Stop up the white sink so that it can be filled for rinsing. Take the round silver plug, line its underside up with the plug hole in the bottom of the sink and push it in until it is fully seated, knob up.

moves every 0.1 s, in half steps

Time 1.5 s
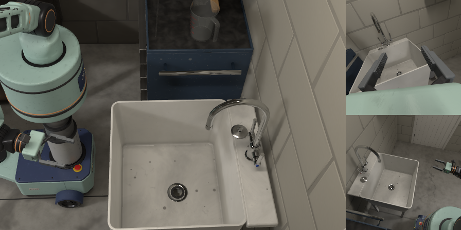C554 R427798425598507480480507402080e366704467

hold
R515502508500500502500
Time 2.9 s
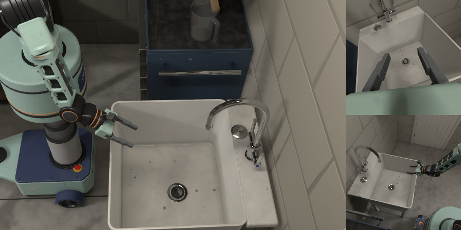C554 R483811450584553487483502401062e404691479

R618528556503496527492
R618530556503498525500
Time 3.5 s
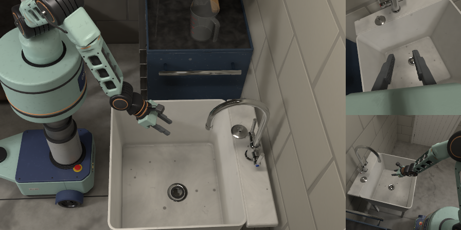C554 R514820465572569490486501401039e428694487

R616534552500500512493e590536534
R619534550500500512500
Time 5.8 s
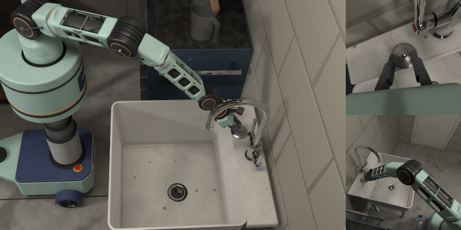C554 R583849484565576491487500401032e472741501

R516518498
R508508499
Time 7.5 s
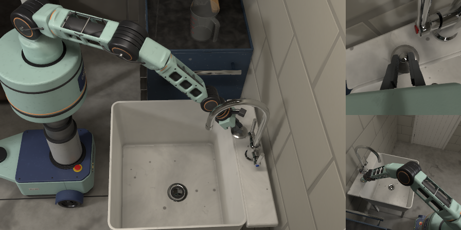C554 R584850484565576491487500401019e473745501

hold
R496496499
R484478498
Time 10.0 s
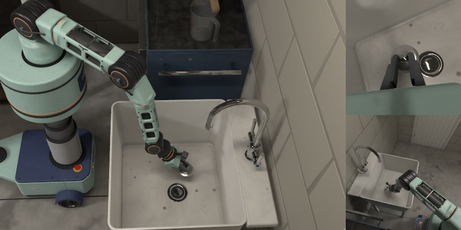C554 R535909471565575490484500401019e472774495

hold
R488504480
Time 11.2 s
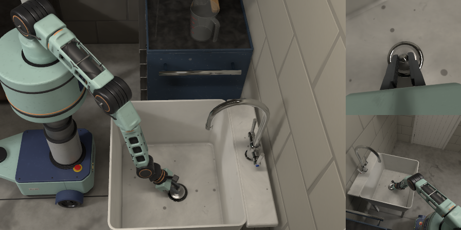C554 R526927453565575490484500401019e458794483

R500524500
R500518500
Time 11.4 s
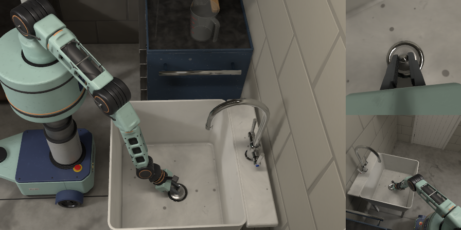C554 R526928453565575490484500401019e457796483

hold
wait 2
R498508500
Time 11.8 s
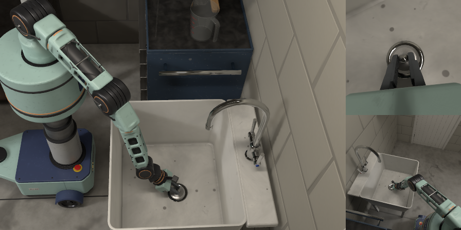C554 R526928453566575490484500401019e457797483

R498500500502502502513
hold
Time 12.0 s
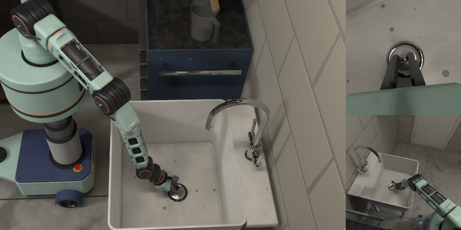C554 R526928453566575490484500401019e457796483

R500500500500502502500
hold
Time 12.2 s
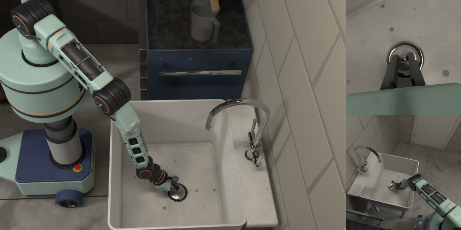C554 R526928453565575490484500401022e457796483

R500498500
hold
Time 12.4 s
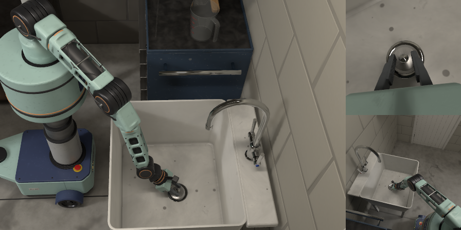C554 R526928453565575489483500401032e458796484

R498494500
R496478501
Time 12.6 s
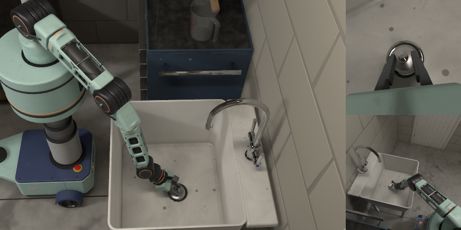C554 R526928453565575489483500401032e458796484

R494456501500500500504
R492428503500500498500
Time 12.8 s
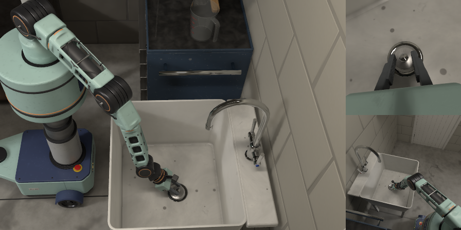C554 R525925453565575489483500401032e459792483

R490408503500500498524
R492392501500500498500
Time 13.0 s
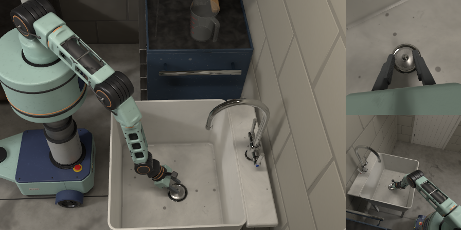C554 R524917454565575489483500401048e460783482

R494384501500500498528
R496382501501500496500
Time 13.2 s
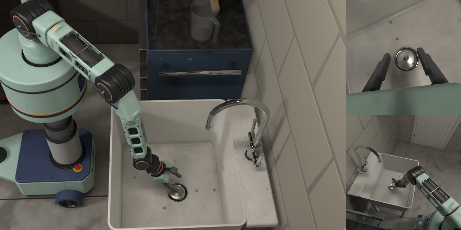C554 R524907454566574489483500401070e462773481

R498382502501498496510
R500386500
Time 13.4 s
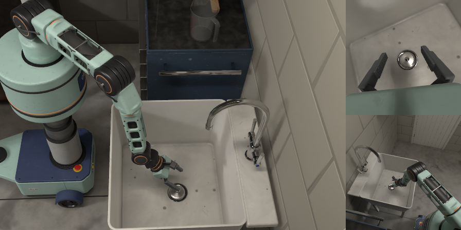C554 R523897454567574489483500401080e462763481

R502394500498500498500
R502410500500500498500
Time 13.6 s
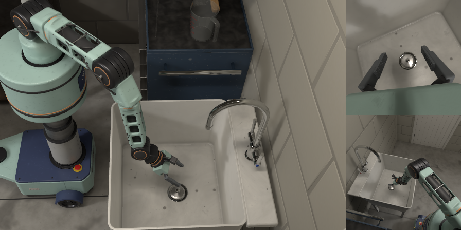C554 R523887453567573489484500401080e461753481

R502430502500500498500
R500456500
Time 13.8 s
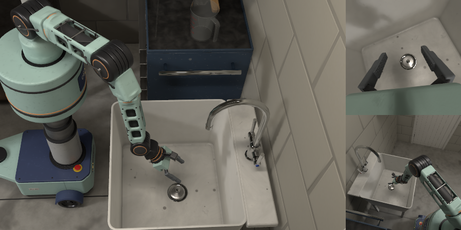C554 R523880454568573489483500401080e461747482

R500480500
hold
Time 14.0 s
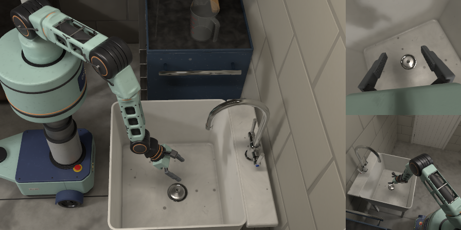C554 R523878454568573489483500401080e460744482

hold
hold
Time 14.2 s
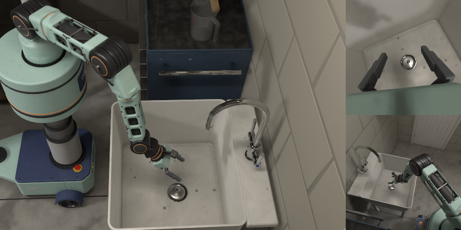C554 R524878454568573489484500401080e460744482

hold
hold
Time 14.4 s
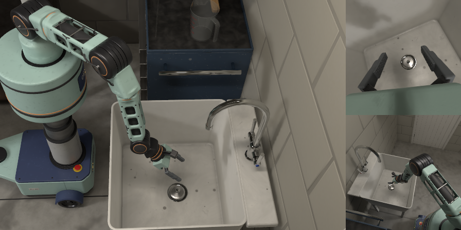C554 R524878454568573489484500401080e460745482

hold
hold
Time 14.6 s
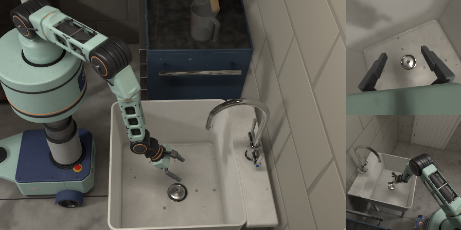C554 R524878454568573489484500401080e460745482

hold
hold
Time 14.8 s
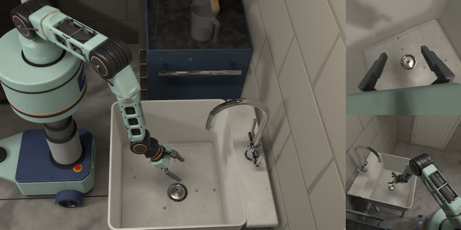C554 R524878454568573489484500401080e460745482

done
